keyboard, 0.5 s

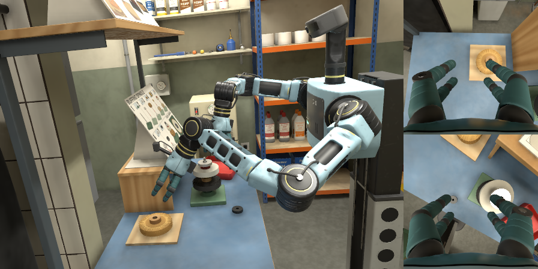R 14 392 1052, -23 97 -11, -49 -2 87, 66, tips 19 -41 131, 19 41 131, -19 41 131, -19 -41 131. L -158 417 839, -57 82 3, 5 0 100, 51, tips 19 34 131, 19 -34 131, -19 -34 131, -19 34 131. Base. Camera 611, -3 29 96, 100 9 0

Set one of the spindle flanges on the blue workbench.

R> a43 f7 w47 k6 e7 j10
